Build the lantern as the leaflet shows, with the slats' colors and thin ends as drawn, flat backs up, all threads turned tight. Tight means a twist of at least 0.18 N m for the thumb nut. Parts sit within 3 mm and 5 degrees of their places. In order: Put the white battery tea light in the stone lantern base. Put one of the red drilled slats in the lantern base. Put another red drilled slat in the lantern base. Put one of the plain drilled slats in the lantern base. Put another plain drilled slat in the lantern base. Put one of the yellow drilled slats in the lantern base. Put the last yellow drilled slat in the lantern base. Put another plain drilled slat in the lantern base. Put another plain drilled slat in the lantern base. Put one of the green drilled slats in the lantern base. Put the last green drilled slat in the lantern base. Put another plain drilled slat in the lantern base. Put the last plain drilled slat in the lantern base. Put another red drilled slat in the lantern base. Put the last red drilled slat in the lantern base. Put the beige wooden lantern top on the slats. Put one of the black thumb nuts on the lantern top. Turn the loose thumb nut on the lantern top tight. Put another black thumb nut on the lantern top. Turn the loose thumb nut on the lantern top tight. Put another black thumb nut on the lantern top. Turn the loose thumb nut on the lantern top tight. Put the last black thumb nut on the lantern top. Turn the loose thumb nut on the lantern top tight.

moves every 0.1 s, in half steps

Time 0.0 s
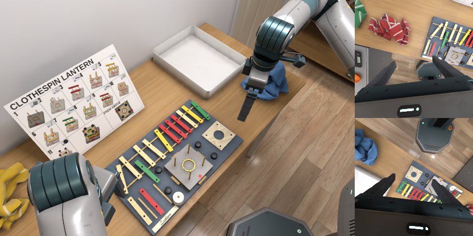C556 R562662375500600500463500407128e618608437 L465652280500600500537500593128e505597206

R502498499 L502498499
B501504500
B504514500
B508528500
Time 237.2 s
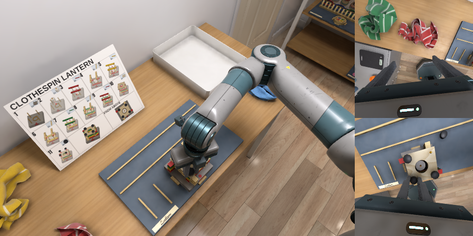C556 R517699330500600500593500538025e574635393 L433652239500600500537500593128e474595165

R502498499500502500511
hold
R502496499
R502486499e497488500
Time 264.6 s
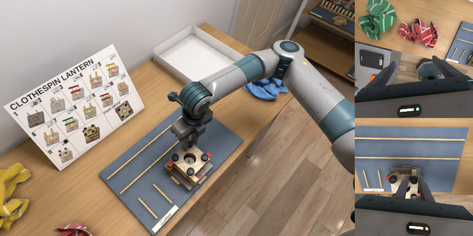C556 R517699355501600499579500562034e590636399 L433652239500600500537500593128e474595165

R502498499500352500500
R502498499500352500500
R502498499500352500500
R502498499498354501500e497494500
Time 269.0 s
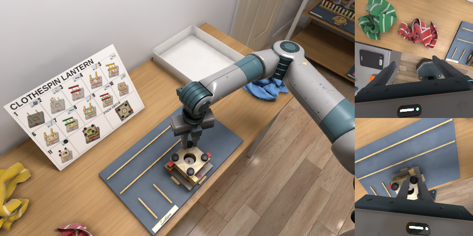C556 R517699355500600499598500519026e590636399 L433652239500600500537500593128e474595165

R502498499502642499500
R502498499502640499500
R502498499502608499500
R502498499500564500500
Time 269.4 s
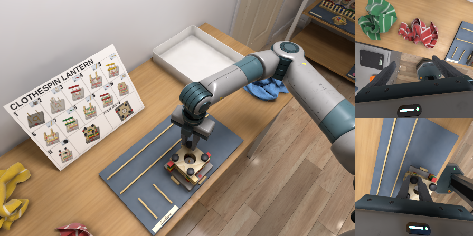C556 R517699355500600500582500443026e590637399 L433652239500600500537500593128e474595165

hold
hold
hold
R502498499500452500510e493496498
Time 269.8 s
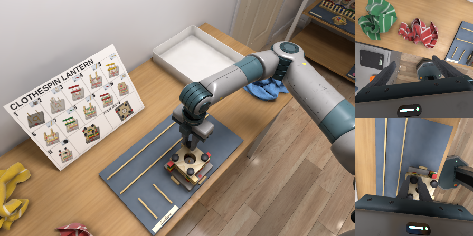C556 R517699355500600500576500435026e590637399 L433652239500600500537500593128e474595165

R502498499500404500508
R502498499500366500500
R500498497500356500500
R500498497500354500500e494494499
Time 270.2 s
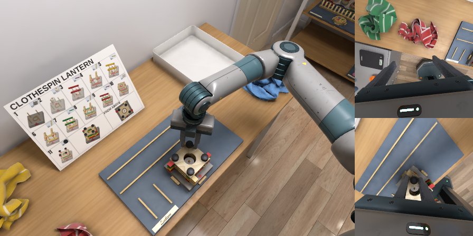C556 R517699355500600500600500492034e590636399 L433652239500600500537500593128e474595165

R502498499500354500500
R503496497500354500500
R503496497500354500500
R503498497497354500500
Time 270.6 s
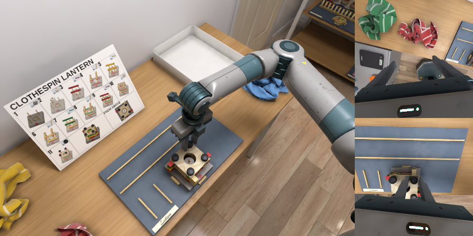C556 R517699355501600500571500570034e589635399 L433652239500600500537500593128e474595165

R502498499497352500500e493494498
R502498499498352501500
R502498499500352500500
R502498499500354500500
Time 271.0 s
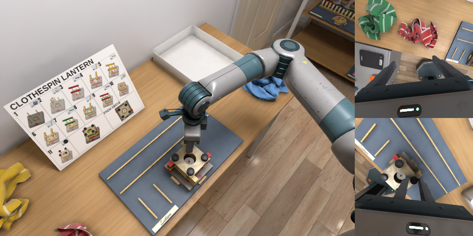C556 R517699355501600500493500600034e589635399 L433652239500600500537500593128e474595165

R502498499500354500500
R502498499498354501500e497492500
R502498499498354501500
R502496499498354501500
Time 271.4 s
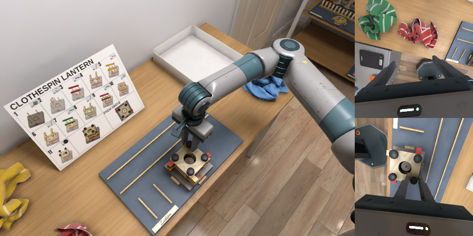C556 R517699355501600500420501560034e589634399 L433652239500600500537500593128e474595165

R502498499500354500500
R502498499500352500500
R502498499500352500500
R502498499500352500500e497494500
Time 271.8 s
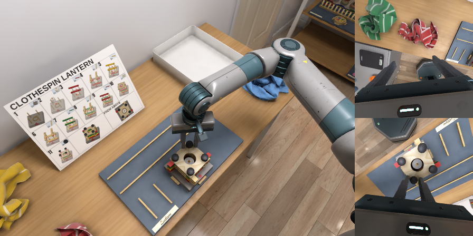C556 R517699355500600500402500478034e589634399 L433652239500600500537500593128e474595165

R502498499500354500500
R502498499500354500500
R502498499500354500500
R502498499500354500500
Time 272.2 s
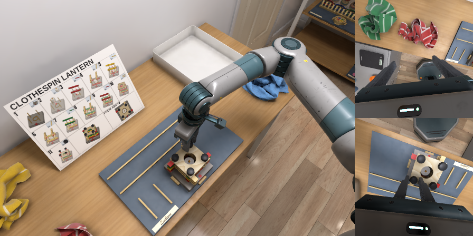C556 R517699355500600500452500412034e590633399 L433652239500600500537500593128e474595165

R502498499500360500500
R503498497500394500500e497494500
R503500497500440500466
R502498499500516500500
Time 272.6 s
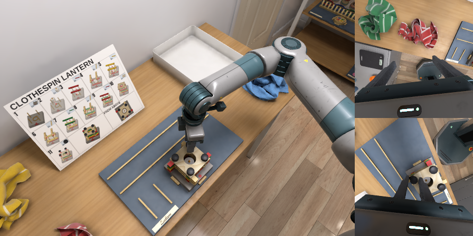C556 R517699355500600500517500401030e590632399 L433652239500600500537500593128e474595165

R502498499500580500500
R502498499500624500500
R502498499500638500500
R502498499500642500500e492504496
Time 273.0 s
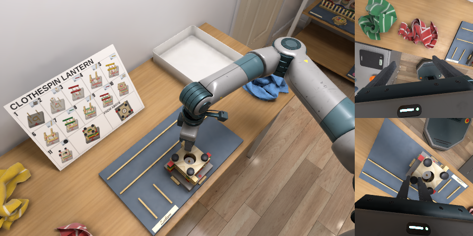C556 R517699355500600500462500408026e590633399 L433652239500600500537500593128e474595165

R502498499502644499500
R502498499502644499500
R502498499502644499500
R502498499502644499500e494498499
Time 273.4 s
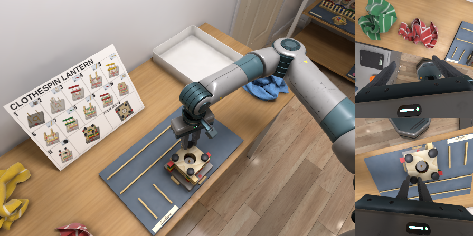C556 R517699355500600500410500457026e590634399 L433652239500600500537500593128e474595165

R502498499502644499500
R502498499502644499500
R500498497502642499500
R500498497502642499500
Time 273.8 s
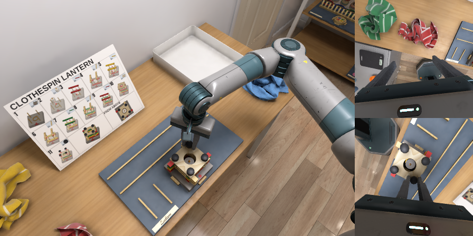C556 R517699355501600500412500548026e589634399 L433652239500600500537500593128e474595165

R500498497500644500500
R500498497500644500500e496504498
R500498497500640500500
R500498497500620500500
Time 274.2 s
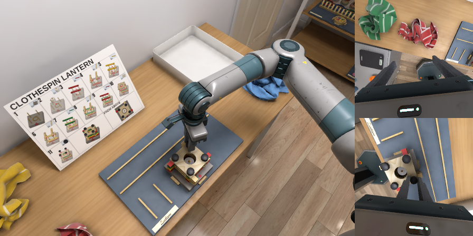C556 R517699355501600500477500597026e589635399 L433652239500600500537500593128e474595165

R500498497500598500500
R500498497500580500500
R500498497500574500500
R502498499500572500500e497498500
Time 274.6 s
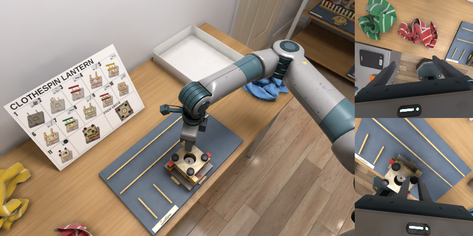C556 R517699355501600499524500597026e590636399 L433652239500600500537500593128e474595165

R502498499503570500500
R502498499502556499500
R503498497500540500500
R502498496500530500500
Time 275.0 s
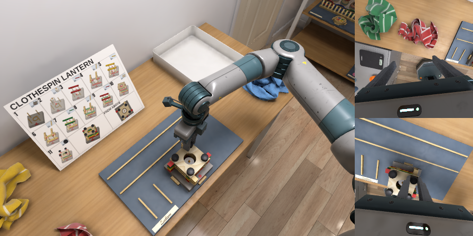C556 R517699355501600500558500582026e589635399 L433652239500600500537500593128e474595165

R502498496500526500500
R502498496500526500500
R502498496500524500500
R502498496500526500500
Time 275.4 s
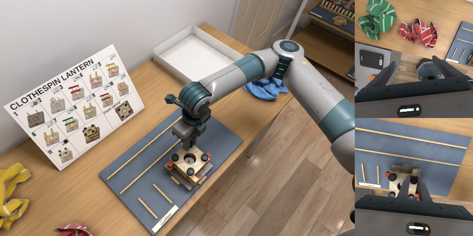C556 R517699355501600499570500571025e589635399 L433652239500600500537500593128e474595165

R502498496500526500500
R500498497500526500500
R502498499500492500500
hold
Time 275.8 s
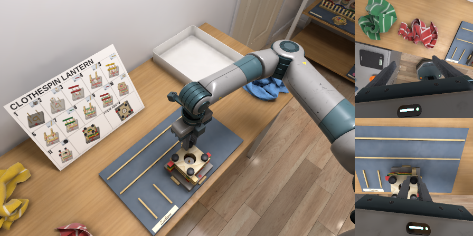C556 R517699355501600499578500563025e589636399 L433652239500600500537500593128e474595165

hold
hold
hold
R500498497500510500500
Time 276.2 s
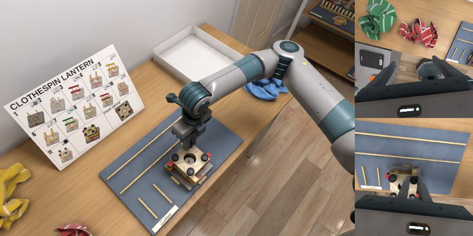C556 R517699355501600499574500568025e590636399 L433652239500600500537500593128e474595165

R500498497500520500500
R500498497500522500500
hold
hold
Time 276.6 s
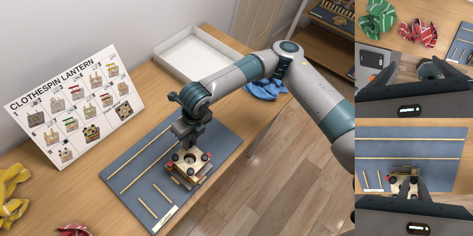C556 R517699355501600499579500561025e589636399 L433652239500600500537500593128e474595165

hold
R502498499500502500511
hold
hold
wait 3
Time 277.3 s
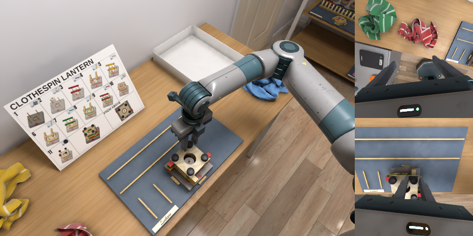C556 R517699355501600499580500560036e589636399 L433652239500600500537500593128e474595165

R503494497
R503478497
R503452497
R508408506
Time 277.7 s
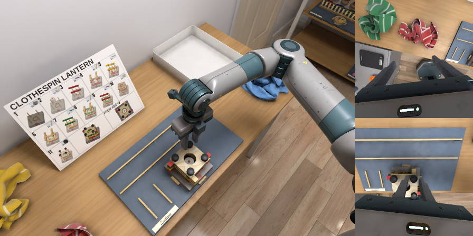C556 R517695355501600499580500560036e589635399 L433652239500600500537500593128e474595165

R518374519
R543374550
R570400579500500500540e585454518
R591442604500500500540
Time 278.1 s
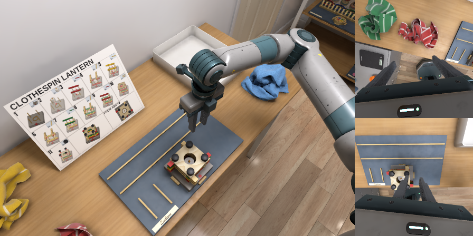C556 R524676364500600500580500560054e596627401 L433652239500600500537500593128e474595165

R597474612500500500540
R580492592500500500540
R558498564502500499540
R528498531502500499521
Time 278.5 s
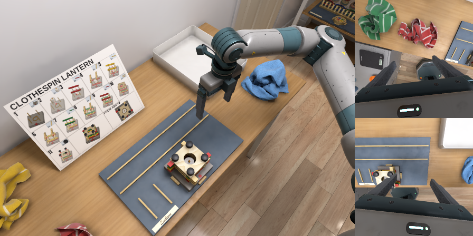C556 R537674379500600499580501560128e616626403 L434652240500600500537500593128e474596165

R512498511
hold
hold
hold
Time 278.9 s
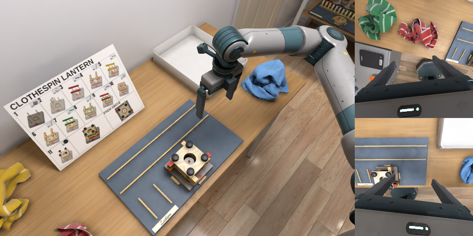C556 R538674380501600499580500560128e617626403 L433652239500600500537500593128e474596165

hold
hold
hold
hold
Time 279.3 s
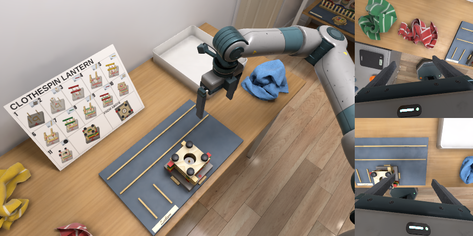C556 R538674380501600500580500560128e617626403 L433652239500600500537500593128e474596165

hold
hold
hold
hold
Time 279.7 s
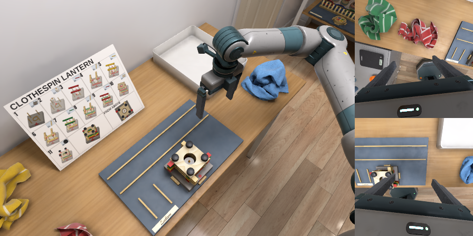C556 R538674380501600500580500560128e617626403 L433652239500600500537500593128e474596165

done
